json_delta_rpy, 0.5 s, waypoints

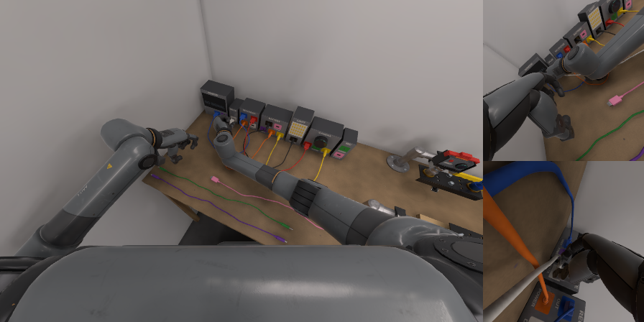R 695 54 861, 79 -51 -34, 55 83 2, 0, tips 23 33 125, 25 62 124, 6 35 77, -12 33 68. L 454 202 943, 3 -5 -100, -85 53 -5, 24, tips 17 -18 108, 27 -75 109, 6 -43 74, -13 -40 66. Base. Head 0 58. Camera 119 0 1427, 53 0 -85, 0 -100 0

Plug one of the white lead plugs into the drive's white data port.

{"right": {"position": {"x": 5.2, "y": -2.8, "z": 0.0}, "thumb": {"thumb_x": 3.6, "thumb_y": 31.1, "thumb_z": -12.5}, "index": {"index_x": -2.3, "index_y": -23.6, "index_z": -11.1}, "middle": {"middle_x": 0.0, "middle_y": 0.2, "middle_z": 0.1}, "ring": {"ring_x": -0.1, "ring_y": 0.3, "ring_z": -0.5}}, "left": {"position": {"x": 0.4, "y": -0.2, "z": 0.2}, "thumb": {"thumb_x": -0.1, "thumb_y": 0.8, "thumb_z": -0.1}, "index": {"index_x": -0.2, "index_y": 0.4, "index_z": -0.2}, "middle": {"middle_x": 0.0, "middle_y": 0.1, "middle_z": 0.1}, "ring": {"ring_x": -0.1, "ring_y": 0.0, "ring_z": -0.2}}, "base": {"forward": -0.1, "left": 0.0, "turn_left": 0.0}}
